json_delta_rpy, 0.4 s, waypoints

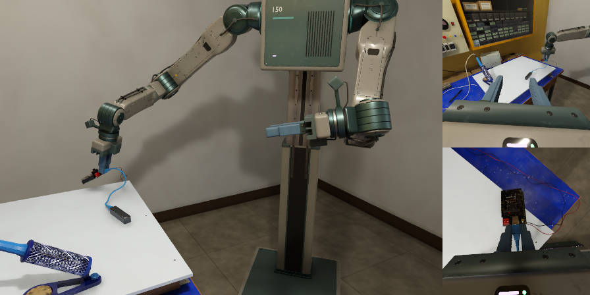R 426 -649 81, 0 -26 -97, -100 3 -1, 15. L 655 -5 325, 7 -98 -18, -99 -5 -14, 50. Camera 1426 121 524, -91 -30 -29, -31 95 -1

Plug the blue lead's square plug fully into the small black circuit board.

{"right": {"position": {"x": 8.2, "y": -3.5, "z": -17.1}, "rotation": {"roll": -14.0, "pitch": 0.3, "yaw": 27.2}, "grip": 0.00}, "left": {"position": {"x": -0.2, "y": -0.5, "z": 0.1}, "rotation": {"roll": 0.7, "pitch": 0.0, "yaw": 0.1}}}
